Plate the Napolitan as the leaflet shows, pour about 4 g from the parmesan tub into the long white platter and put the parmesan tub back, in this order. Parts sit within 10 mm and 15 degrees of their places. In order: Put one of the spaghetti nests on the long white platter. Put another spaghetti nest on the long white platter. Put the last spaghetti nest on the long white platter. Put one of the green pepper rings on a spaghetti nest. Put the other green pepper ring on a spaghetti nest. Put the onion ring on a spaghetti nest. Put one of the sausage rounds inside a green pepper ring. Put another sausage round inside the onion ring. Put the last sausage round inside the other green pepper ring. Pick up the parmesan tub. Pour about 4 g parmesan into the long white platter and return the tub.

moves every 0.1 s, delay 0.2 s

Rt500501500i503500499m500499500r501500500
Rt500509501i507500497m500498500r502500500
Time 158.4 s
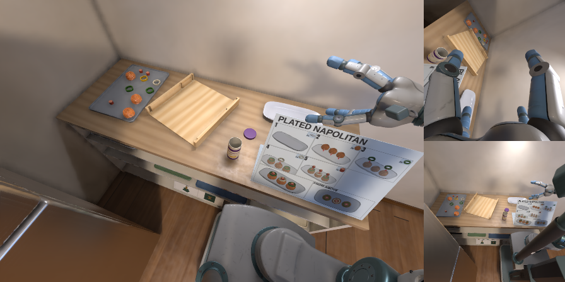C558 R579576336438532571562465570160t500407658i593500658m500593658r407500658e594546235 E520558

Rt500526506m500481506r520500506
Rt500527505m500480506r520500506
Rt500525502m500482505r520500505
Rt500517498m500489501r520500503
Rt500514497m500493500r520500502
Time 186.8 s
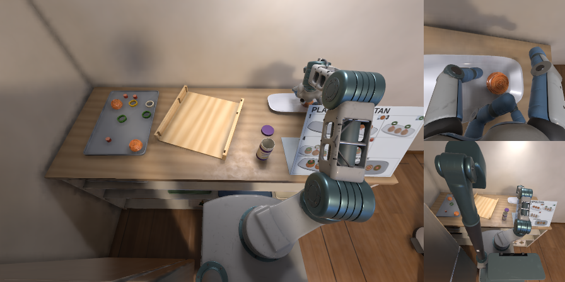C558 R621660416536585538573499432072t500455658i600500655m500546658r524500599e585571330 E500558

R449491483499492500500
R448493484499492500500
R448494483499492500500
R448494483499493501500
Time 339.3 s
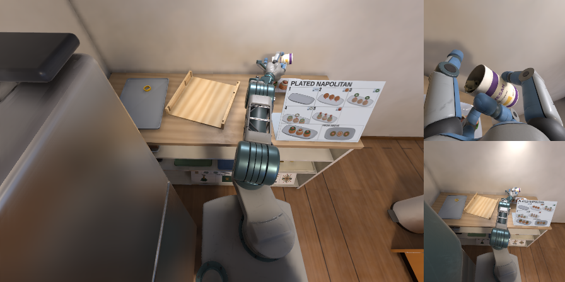C558 R600645477555494583578469446051t500407658i533500658m500477599r467500658e544611367 E500558

hold
R500500500503500506500
R500500500507499512500
R500500499508499515500
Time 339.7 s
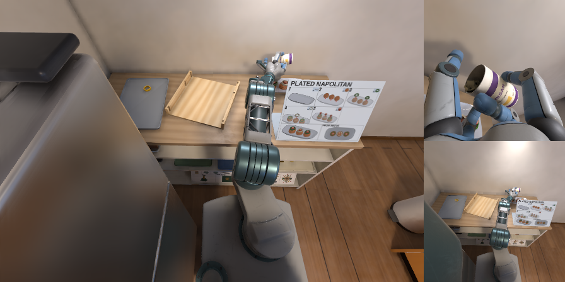C558 R600645477555495583579470446051t500407658i533500658m500477599r467500658e544611367 E500558

R503501499507500516500
R503502500505500517500
R505503500503500518500
R506502499501500519500
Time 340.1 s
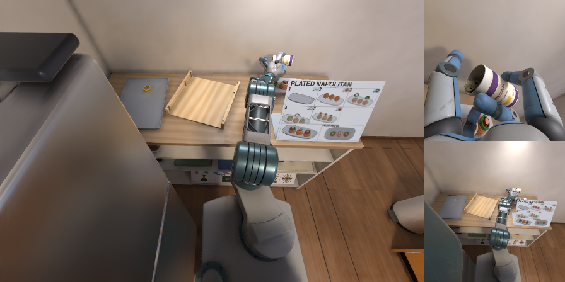C558 R601646477555498583583495445051t500407658i533500658m500477599r467500658e544609366 E500558

R507501499501499519500e507483494
R506499499501499519500e508483495
R505497499500499519500e509481495
R505495500500499519500e510482495
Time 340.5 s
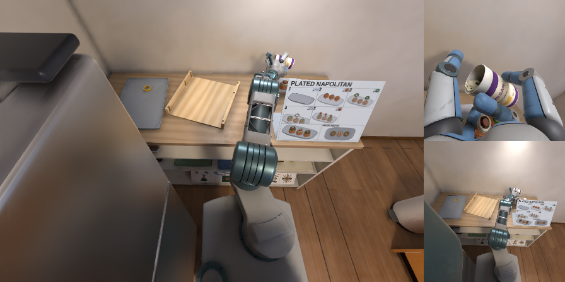C558 R603647476554511584581520445051t500407658i533500658m500477599r467500658e547603364 E500558

R505494499501498518500
R501495497501498517500
R494498493501498517500
R478502484501498514500
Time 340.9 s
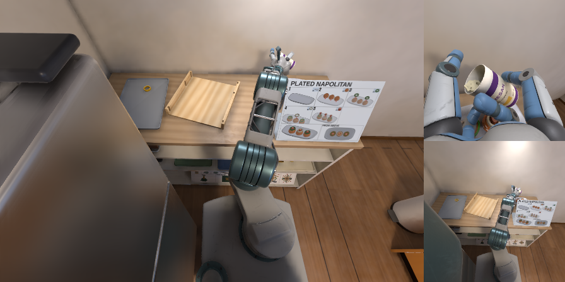C558 R605646476547524585573543447051t500407658i533500658m500477599r467500658e551595362 E500558

R464507474501498511500
R457510469500498510500
R458512467500498510500
R461514465501498511500
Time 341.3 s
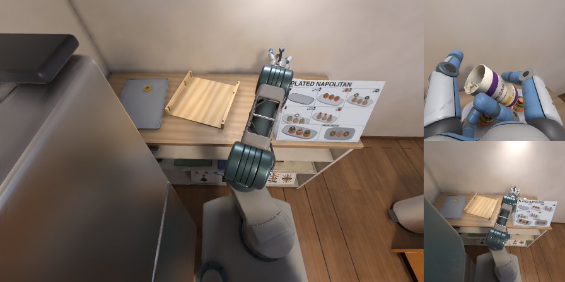C558 R593648468539531587565558450051t500407658i533500658m500477599r467500658e545585355 E500558

R462514464501498511500
R464515462501498512500
R467516460501498514500
R472517457501497515500
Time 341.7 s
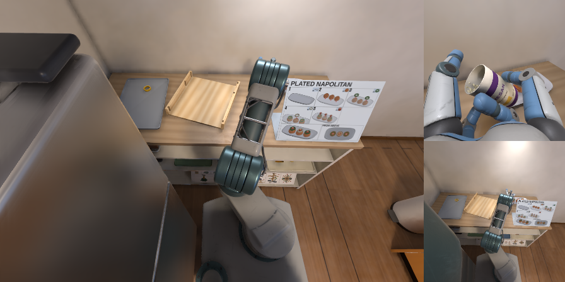C558 R576654452530536588556569453051t500407658i533500658m500477599r467500658e539577348 E500558

R476517455501496515500
R482516452501496516500e524497483
R487515449501496517500e532503480
R491512447501496518500
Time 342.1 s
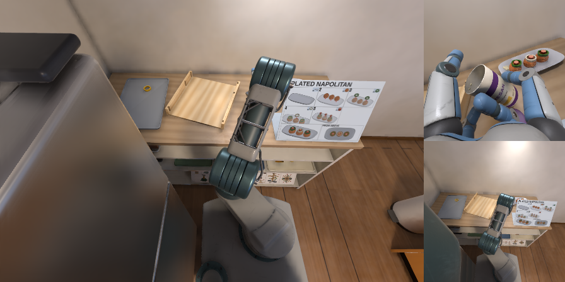C558 R563661433518540590541580456051t500407658i533500658m500477599r467500658e543573341 E500558

R495510448502496518500
R498510449503496517500
R499511451503496516500
R501515459502497513500
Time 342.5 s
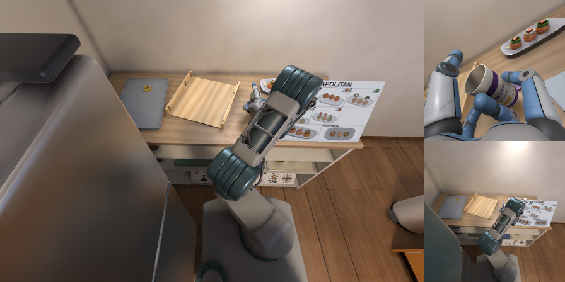C558 R559666410504541591520589459051t500407658i533500658m500477599r467500658e560578329 E500558

R502519470502497511500
R501520482501498507500
R501517492501499504500
R500510497e504512497
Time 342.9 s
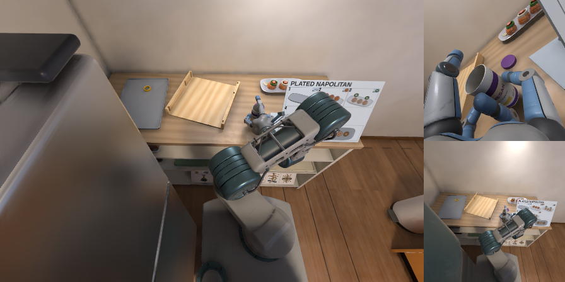C558 R559673394493538592505592462051t500407658i533500658m500477599r467500658e574589319 E500558

R501504499500499501500e499502497
hold
hold
hold
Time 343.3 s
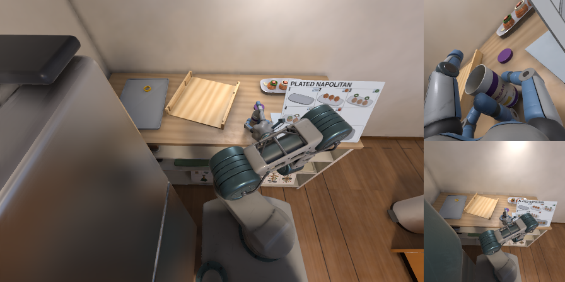C558 R559676393491538592503593463051t500407658i533500658m500477599r467500658e575592318 E500558

hold
hold
hold
hold
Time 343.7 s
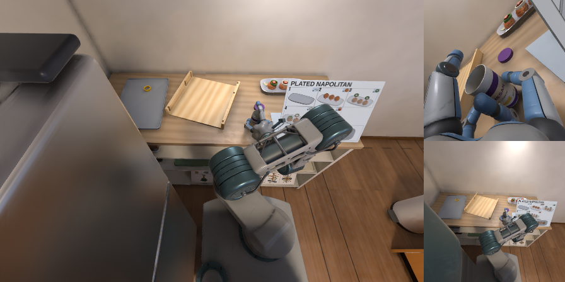C558 R559676393491538592503593462051t500407658i533500658m500477599r467500658e574592318 E500558

Ri504500500r496500500
Ri511500500r489500500
Ri510500499r490500499
Ri511500499r489500499
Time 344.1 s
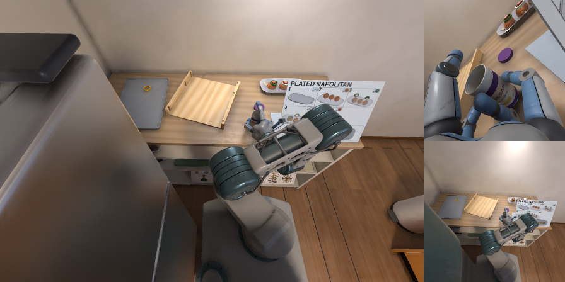C558 R559676393491538592503593462051t500407658i535500658m500477599r466500658e574592318 E500558

Ri506500500
Ri502500500r497500500
hold
Rr501500500
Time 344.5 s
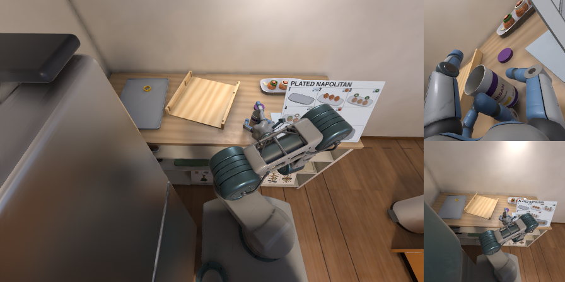C558 R559676393491538592503593462051t500407658i546500658m500477599r454500657e574592318 E500558

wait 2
R501496486
R502491472
R503485465
R503482465
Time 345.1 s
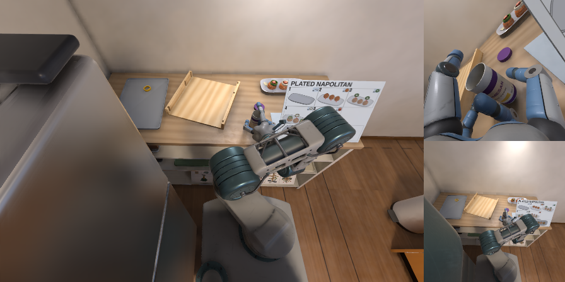C558 R560674387492538592503593462051t500407658i546500658m500477599r455500657e576590312 E500558

R503482471
R502484479
R501490489
hold
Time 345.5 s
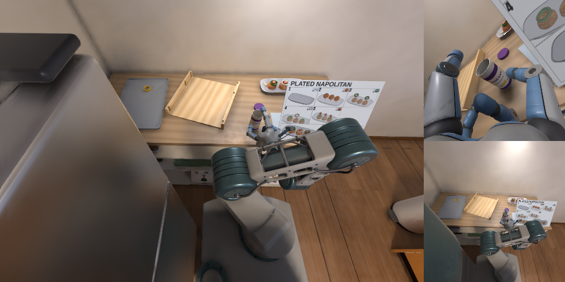C558 R561667375492538592503593462051t500407658i546500658m500477599r455500657e575583298 E500558

hold
hold
hold
hold
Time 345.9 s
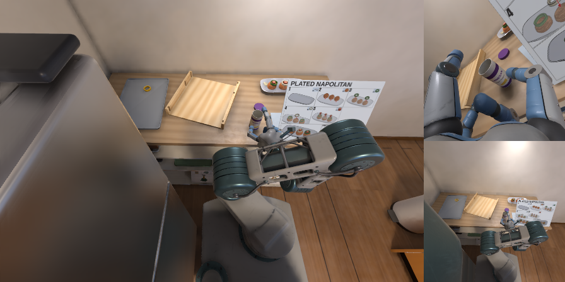C558 R561666374491538592503593462051t500407658i546500658m500477599r455500657e574581297 E500558

R500500500
hold
hold
hold
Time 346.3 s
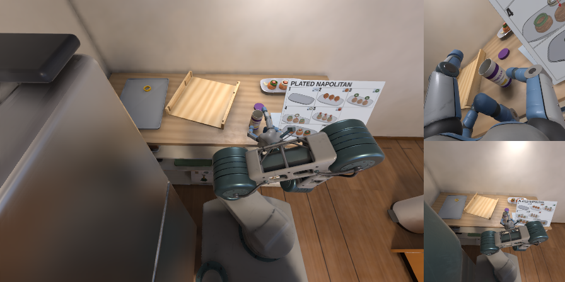C558 R561666374491538592503593462051t500407658i546500658m500477599r455500657e575581297 E500558

hold
hold
hold
hold
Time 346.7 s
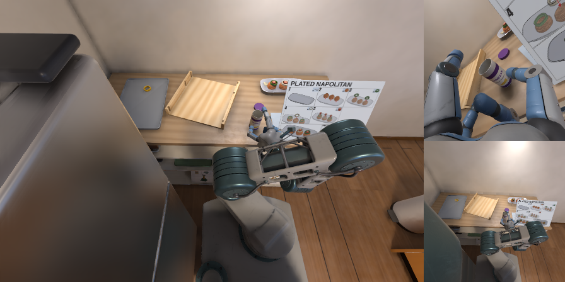C558 R561666374491538592503593462051t500407658i546500658m500477599r455500657e575581297 E500558

done
